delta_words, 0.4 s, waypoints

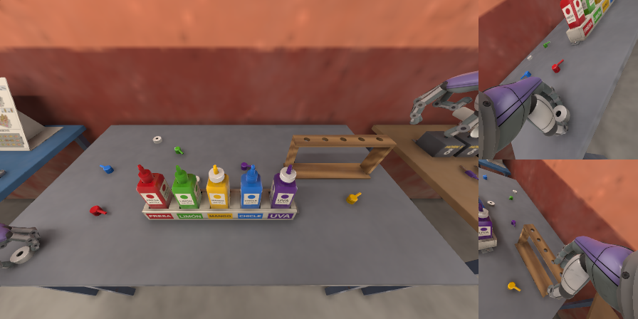R 442 199 312, 0 100 0, -49 0 87, 46, tips 15 16 124, 24 77 125, 6 77 125, -10 40 66. L -574 471 120, 0 100 0, -50 0 -87, 34, tips 15 -22 124, 24 -70 125, 6 -71 125, -10 -40 66. Base. Head 0 45. Camera 487, 0 71 71, 100 0 0

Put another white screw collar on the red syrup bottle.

R right 0 close 1t500500500i500500500r500500500 L right 2 up 28 away 1 ccw 4 close 17t501484496i499507499m500507498r500500497 B500500500
